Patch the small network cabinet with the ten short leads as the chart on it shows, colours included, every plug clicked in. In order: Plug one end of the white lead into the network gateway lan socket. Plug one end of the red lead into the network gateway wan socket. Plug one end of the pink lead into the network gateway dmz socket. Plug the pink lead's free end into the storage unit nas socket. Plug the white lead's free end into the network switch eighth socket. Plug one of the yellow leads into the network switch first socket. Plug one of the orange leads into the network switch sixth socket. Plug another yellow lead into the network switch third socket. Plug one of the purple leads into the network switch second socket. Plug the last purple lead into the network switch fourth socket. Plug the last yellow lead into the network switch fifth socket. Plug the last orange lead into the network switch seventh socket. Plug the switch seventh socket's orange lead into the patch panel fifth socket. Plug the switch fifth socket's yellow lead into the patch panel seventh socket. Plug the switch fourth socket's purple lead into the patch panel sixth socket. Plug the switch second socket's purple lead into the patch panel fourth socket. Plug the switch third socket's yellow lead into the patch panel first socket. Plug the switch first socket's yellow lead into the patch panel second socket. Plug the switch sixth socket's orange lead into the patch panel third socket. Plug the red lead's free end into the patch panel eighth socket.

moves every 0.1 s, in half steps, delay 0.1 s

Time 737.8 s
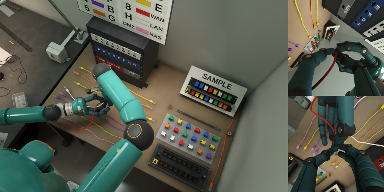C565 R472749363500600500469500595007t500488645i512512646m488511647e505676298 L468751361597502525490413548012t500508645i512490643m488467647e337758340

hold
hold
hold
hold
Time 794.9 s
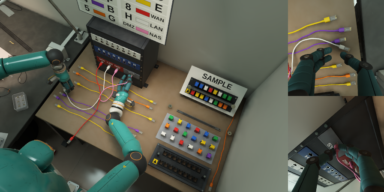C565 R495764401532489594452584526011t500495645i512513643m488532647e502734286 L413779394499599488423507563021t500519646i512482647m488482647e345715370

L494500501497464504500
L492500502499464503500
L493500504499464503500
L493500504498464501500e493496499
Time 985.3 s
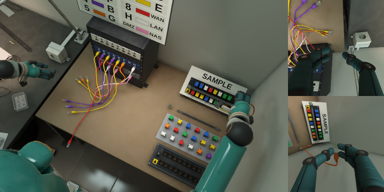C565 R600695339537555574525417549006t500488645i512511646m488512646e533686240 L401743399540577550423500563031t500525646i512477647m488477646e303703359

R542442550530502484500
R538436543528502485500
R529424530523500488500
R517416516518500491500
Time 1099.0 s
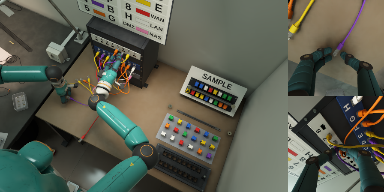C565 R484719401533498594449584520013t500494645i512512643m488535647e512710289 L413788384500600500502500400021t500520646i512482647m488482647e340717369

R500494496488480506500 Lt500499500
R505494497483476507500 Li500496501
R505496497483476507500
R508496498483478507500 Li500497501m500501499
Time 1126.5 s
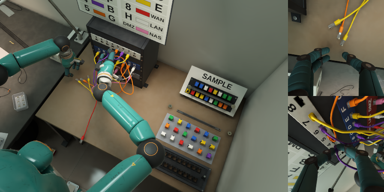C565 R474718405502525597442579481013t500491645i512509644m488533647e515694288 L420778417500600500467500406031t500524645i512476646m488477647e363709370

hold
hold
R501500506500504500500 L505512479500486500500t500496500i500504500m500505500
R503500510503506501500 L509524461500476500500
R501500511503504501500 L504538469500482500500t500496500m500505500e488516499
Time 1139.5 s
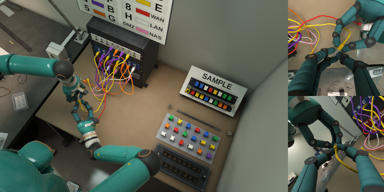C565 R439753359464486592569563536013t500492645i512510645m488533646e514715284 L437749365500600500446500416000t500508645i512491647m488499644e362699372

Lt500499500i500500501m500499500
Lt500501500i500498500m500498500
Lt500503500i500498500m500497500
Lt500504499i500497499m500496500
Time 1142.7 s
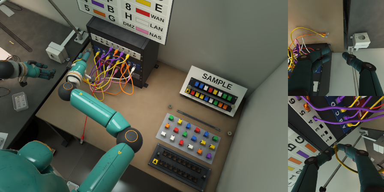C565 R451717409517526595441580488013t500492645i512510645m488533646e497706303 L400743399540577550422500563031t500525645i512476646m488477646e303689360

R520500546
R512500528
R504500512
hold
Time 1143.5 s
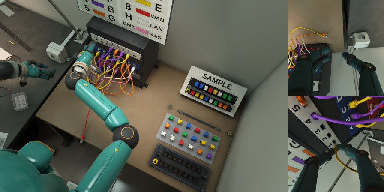C565 R454717415516526595441580488013t500492645i512510645m488533646e494705305 L400743399540577550422500563031t500525645i512476646m488477646e303689360

R503504510504502498500
R503504510
R504500507
R506496503
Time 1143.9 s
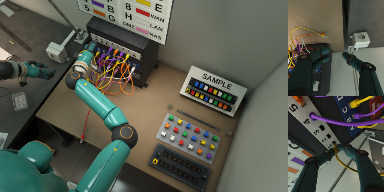C565 R455718417517525595442581490013t500492645i512510645m488533646e493706305 L400743399540577550422500563031t500525645i512476646m488477646e303689360

R506494499
R508492498
R508492498
R506494499
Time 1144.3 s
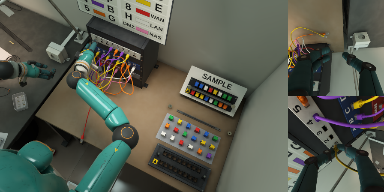C565 R456717417517525595442581490013t500492645i512510645m488533646e494705305 L400743399540577550422500563031t500525645i512476646m488477646e303689360

R503498501502502499500
R499500503510508497500
R497506504516514496500
R496508505520518494500
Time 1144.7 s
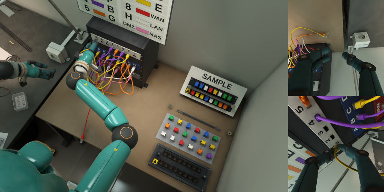C565 R456717417521520596442582495012t500492645i512510645m488533646e493706305 L400743399540577550422500563031t500525645i512476646m488477646e303689360

R496506505521518493500
R496508505519518492500
R495508507517516493500
R495508507515514494500
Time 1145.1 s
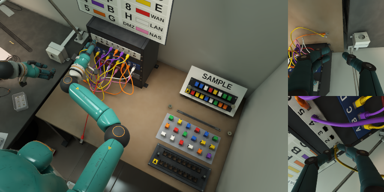C565 R455718418534506594447584514012t500492645i512510645m488533646e486712307 L400743399540577550422500563031t500525645i512476646m488477646e303689360

R495506507512512494500
R497506506509508495500
R498504505
hold
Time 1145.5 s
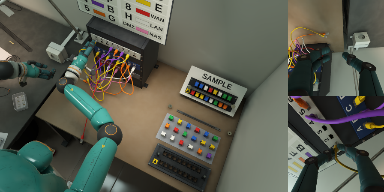C565 R454719419541497591451584525012t500492645i512510645m488533646e479715309 L400743399540577550422500563031t500525645i512476646m488477646e303689360

hold
R510502511 L501500502
R516502517
R518502518
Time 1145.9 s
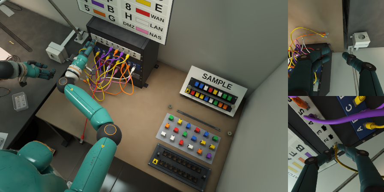C565 R455720420541497591451584525012t500492645i512510644m488533646e479716309 L400743399540577550422500563031t500525645i512476646m488477646e303689360

R518502518
hold
hold
R516504517
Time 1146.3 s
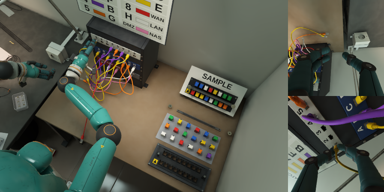C565 R455719420540497591451584524012t500493644i512510644m488533646e478715309 L400743398540577550422500563031t500525645i512476646m488477646e303689360

R516506518
R520506521
R524506524
R525506525
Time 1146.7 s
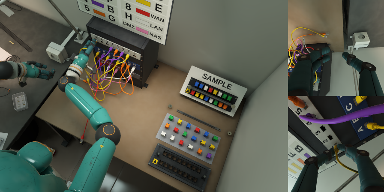C565 R455720421540497591451584525012t500493644i512510644m488533646e478715309 L400743398540577550422500563031t500525645i512476646m488477646e303689360

R525506525
R526506525
R526506525
hold
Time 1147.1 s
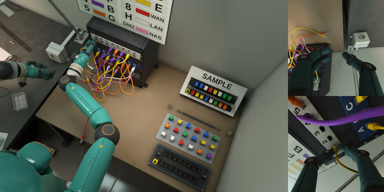C565 R456720422540497592451584524012t500492644i512509643m488533646e477715310 L400743398540576550422500563031t500525645i512476646m488477646e303689360

R525504521
R514500509
R501498497
R496498493
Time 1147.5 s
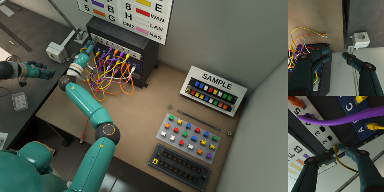C565 R455720421541497591451584524012t500492644i512510643m488533646e478716310 L400743399540577550422500563031t500525645i512476646m488477646e303689360

R494498489
hold
hold
Rt500497499i500499500m500486500
Rt500473500i500522502m500493500
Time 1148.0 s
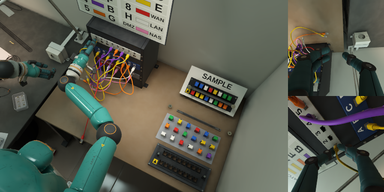C565 R455720421541497591451584525012t500492645i512511644m488533646e478716309 L400743399540577550422500563031t500525645i512476646m488477646e303689360

Rt500469499i500526502m500494500
R498500496500500500500t500477500i500525501m500501500
R500504500t500495500i500507500
Rt500504501i500497500m500502500
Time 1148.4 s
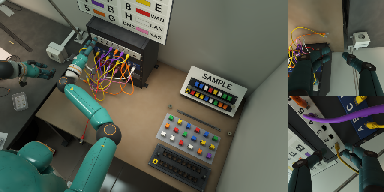C565 R455719420541497591451584525047t500465645i512533647m488525647e478716309 L400743399540577550422500563031t500525645i512476646m488477646e303689360

Rt500505501i500494500
Ri500495500m500502500
Rt500502500m500502500
hold
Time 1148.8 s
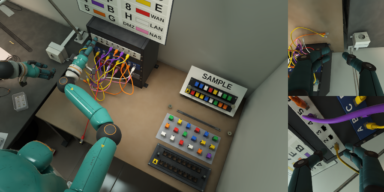C565 R455720420541497591451584525043t500469646i512530647m488527647e478716309 L400743399540577550422500563031t500525645i512476646m488477646e303689360

R498500496498500496500
R487502471493500486500m500501500e515492499
R477502447488500472500
R479504448480500458500
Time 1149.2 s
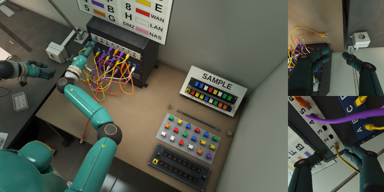C565 R454720417541497591455587523042t500470646i512529647m488528647e480715309 L400743399540577550422500563031t500525645i512476646m488477646e303689360

R487506462473500449500
R492508468470500443500m500501500
R496508466472500442500m500501500 L501502502498498501500
R505506461472500442500 L505510506490490498500
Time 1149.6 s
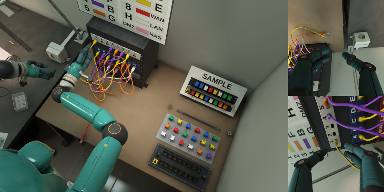C565 R450721407540500592495600503042t500470646i512529647m488529647e486709309 L400743399540577550422500562031t500525645i512476646m488477646e303689360

R511506456471500445500 L510518511485482497500
R514506445476502454500m500499500 L513524516480474497500
R514504436484502470500 L514526518477470499500e539514523
R516502424503500505500e542498476 L516528518476468497500e543514522
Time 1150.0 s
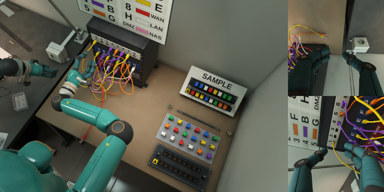C565 R452723396541502591532593484042t500470646i512529647m488529647e492702307 L402748402534582546413509549031t500525645i512476646m488477646e310692364

R522500412519500537500 L517530520476466497500
R538500405524502546500 L517530520475464500500
R558502404521502545500 L516532521475464500500
R571504407519500544500 L516530521477464499500
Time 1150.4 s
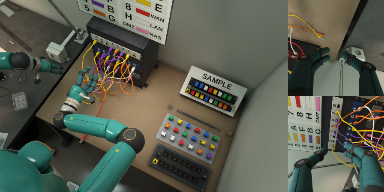C565 R458723376540501592510599495042t500470646i512529647m488529647e506708296 L406755406525590536404517523031t500525645i512476646m488477646e320697368

R572506413515500546500 L517530520479462499500
R568512435505502554500 L517530520480462501500
R565520459496502561500 L516530521479462502500
R564524471490504564500e553488416 L516530521479462502500
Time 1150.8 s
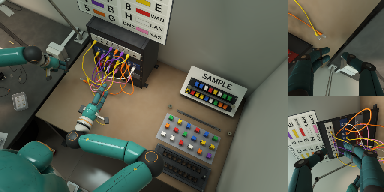C565 R473725360539510592472596502042t500470646i512529647m488529647e521711276 L409761410516595526402518492031t500525645i512476646m488477646e331702371

R565524473490506562500 L517530520480462501500
R565524473489508560500 L521528518481462503500
R566524475487512561500 L525524518482462505500
R565524473484516560500 L530522518483462507500
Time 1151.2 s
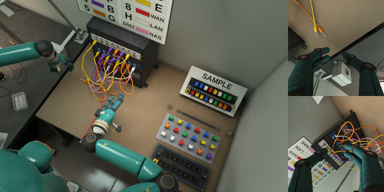C565 R488731354533534588432573498042t500470646i512529647m488529647e530706257 L413768414508599513409513461031t500525645i512476646m488477646e344706372

R565524468483520558500 L531522520483462507500
R565524468484522556500 L533522519485466506500
R566526470481526555500 L537522519489472506500
R566526470480528553500 L540524520495482503500
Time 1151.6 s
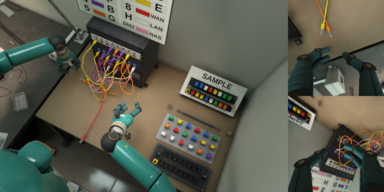C565 R502737347526557578407537504042t500470646i512529647m488529647e533698241 L420773418501600501422502437031t500525645i512476646m488477646e364708370

R565524473479530551500 L537524519498490501500
R557522475482528543500 L522514511
R543516480485524532500
R524510490490514519500 L497500504
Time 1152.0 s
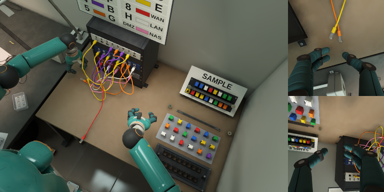C565 R514742341518573566402507520042t500470646i512529647m488529647e534693235 L427777420500600499426500432031t500525645i512476646m488477646e376708366

hold
R500502500
hold
hold
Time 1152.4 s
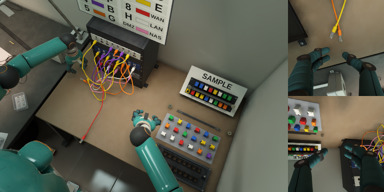C565 R516743340516577562403499526042t500470646i512529647m488529647e534692234 L426777420500600500426500432031t500525645i512476646m488477646e376708366

hold
L512514501500492500500t500496500i500505500m500504500
L525526500500486500500
L526524498500488500500m500504500e590496455
L512510498501494502500i500501500m500501500
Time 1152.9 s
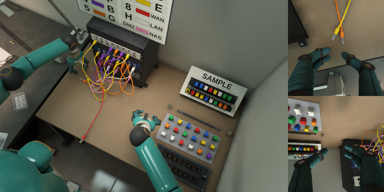C565 R516743340516577562403499526042t500470646i512529647m488529647e534692234 L429781420500600499431499428025t500522645i512480646m488480646e387708361

Lt500497499i500502499m500502499
Lt500499500i500502500m500502500
Lt500498500m500502500
Lt500494499i500505499m500505499
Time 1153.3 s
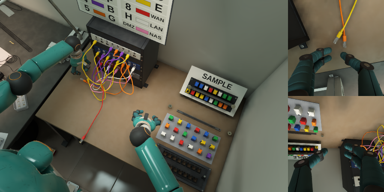C565 R516743340516577562403499526042t500470646i512529647m488529647e534692234 L430782420500600500432500427021t500520645i512482646m488482646e390708359

Lt500500501i500500501m500500501
L500502500500498500500t500498500i500502500m500502500
L498506501t500502501i500498501m500498501e486504507
L500506500500498500500i500499500e481506510
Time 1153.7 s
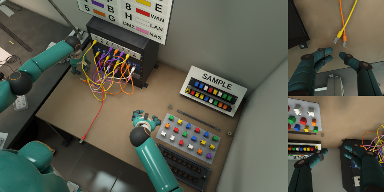C565 R516743340516577562403499526042t500470646i512529647m488529647e534692234 L430782420500600500432500426016t500517645i512484646m488484646e389708360

Le488504506
Le496500500
Le499500498
Le499500498
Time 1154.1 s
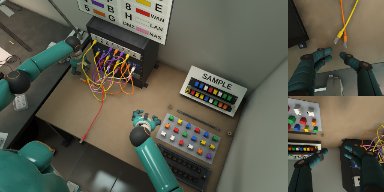C565 R516743340516577562403499526042t500470646i512529647m488529647e534692234 L430782420500600500433500426018t500518645i512483647m488483647e387709361

Le499500498
Le499500498
L500502500
L499506498
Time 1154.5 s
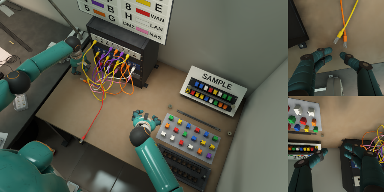C565 R516743340516577562403499526042t500470646i512529647m488529647e534692234 L430782420500600500433500426019t500518645i512483647m488483647e387709361

hold
L500502500
hold
hold
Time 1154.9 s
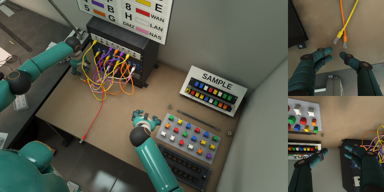C565 R516743340516577562403499526042t500470646i512529647m488529647e534692234 L430783420500600500433500426019t500518645i512483647m488483647e388709360

hold
L500504500
L500506500
Le495502503
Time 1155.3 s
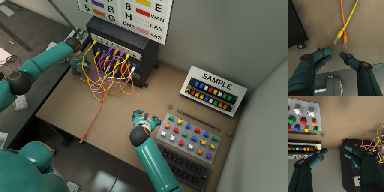C565 R516743340516577562403499526042t500470646i512529647m488529647e534692234 L430784420500600500433500426019t500518645i512483647m488483647e389709360

Le491500505
hold
hold
L502504499
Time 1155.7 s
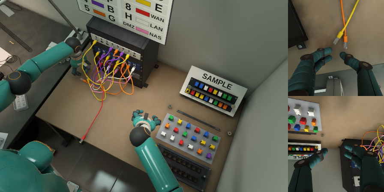C565 R516743340516577562403499526042t500470646i512529647m488529647e534692234 L430784420500600500433500426019t500518645i512483647m488483647e388709360

L503506496
hold
hold
hold
hold
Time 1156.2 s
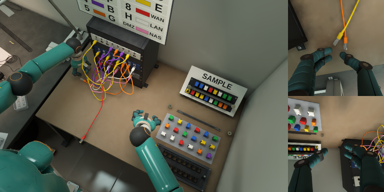C565 R516743340516577562403499526042t500470646i512529647m488529647e534692234 L431785419500600500433500426019t500518645i512483647m488483647e389709359

L497502495 B502500500
L494502489 B505500500
L490502489 B508500500
L493502486 B510500500
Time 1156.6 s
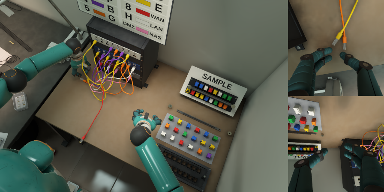C565 R517743341516577562403499526042t500470646i512529647m488529647e535692236 L430785419500600500433500426019t500518645i512483647m488483647e381711366

L492502481 B511500500
L490500481 B510500500
L491500482 B510500500
L492500484 B509500500
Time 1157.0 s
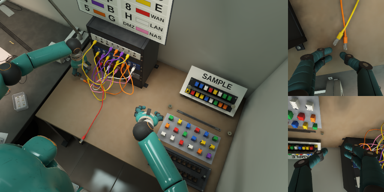C565 R519743345516577562403499526042t500470646i512529647m488529647e537692240 L431785420500600500433500426019t500518645i512483647m488483647e374711373

L494500488 B507500500
L495500491 B504500500
hold
hold
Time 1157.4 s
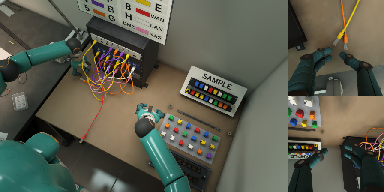C565 R521743348516577562403499526042t500470646i512529647m488529647e538692242 L431785420500600500433500426019t500518645i512483647m488483647e372712376

hold
hold
hold
L515500499500502500500
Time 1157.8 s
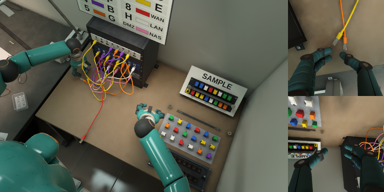C565 R520743347516577562403499526042t500470646i512529647m488529647e538692242 L430785420500600500433500426019t500518645i512483647m488483647e371712376

L526502498
L520512499500502500500
L506522499
L500524500
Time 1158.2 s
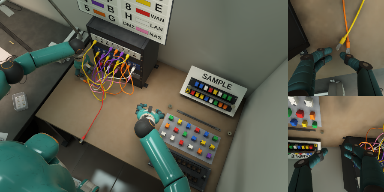C565 R521743347516577562403499526042t500470646i512529647m488529647e538692242 L434786419500600500432500427019t500518645i512483647m488483647e376712374

L500518500
L500508500
hold
hold
hold
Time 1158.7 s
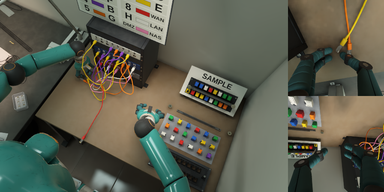C565 R520743347516577562403499526042t500470646i512529647m488529647e538692242 L434789419500600500432500427018t500518645i512483646m488483646e377714373

L501502493
L502502487i500499501
L504502487
L502502487
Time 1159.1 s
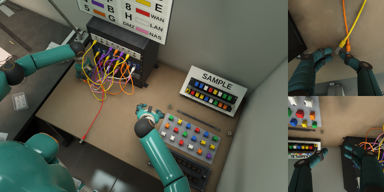C565 R520743347516577562403499526042t500470646i512529647m488529647e538692242 L435789418500600500432500427018t500518645i512483646m488483646e377714374

L502502490m500499500
hold
hold
hold
